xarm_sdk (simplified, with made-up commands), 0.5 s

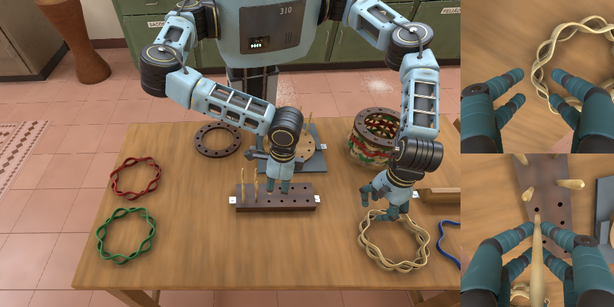R 511 -86 117, 1 0 -100, -91 41 -1, 3, tips 19 -9 131, 19 10 131, -19 5 130, -19 -6 130. L 612 164 77, 0 0 -100, 95 32 0, 31, tips 19 24 131, 19 -23 131, -19 -23 131, -19 23 131. Base. Camera 894 -263 742, -64 9 -76, 20 98 -5
right.set_servo_cartesian([510.9, -85.9, 117.2, -179.7, 0.4, -114.5])
right.set_gripper_position(20)
right.move_thumb(18.6, -9.0, 131.2)
right.move_index(18.6, 9.8, 131.3)
right.move_middle(-18.6, 5.0, 130.4)
right.move_ring(-18.6, -6.5, 130.3)
left.set_servo_cartesian([611.7, 164.4, 77.2, -179.7, 0.0, 108.4])
left.set_gripper_position(234)
left.move_thumb(18.6, 23.7, 131.2)
left.move_index(18.6, -23.3, 131.4)
left.move_middle(-18.6, -23.4, 131.4)
left.move_ring(-18.6, 23.4, 131.4)
base.move(0.0, 0.0, 0.0)

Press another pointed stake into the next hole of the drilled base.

right.set_servo_cartesian([423.3, -38.3, 178.9, -179.9, 0.1, -107.6])
right.set_gripper_position(0)
right.move_thumb(18.6, -0.1, 127.4)
right.move_index(18.6, -3.9, 124.5)
right.move_middle(-18.6, -5.4, 125.4)
right.move_ring(-18.6, 3.9, 125.3)
left.set_servo_cartesian([611.8, 164.5, 77.1, -179.8, 0.0, 108.4])
left.set_gripper_position(238)
left.move_thumb(18.6, 23.5, 131.3)
left.move_index(18.6, -23.7, 131.5)
left.move_middle(-18.6, -23.6, 131.5)
left.move_ring(-18.6, 23.7, 131.4)
base.move(-0.1, -0.1, 0.0)
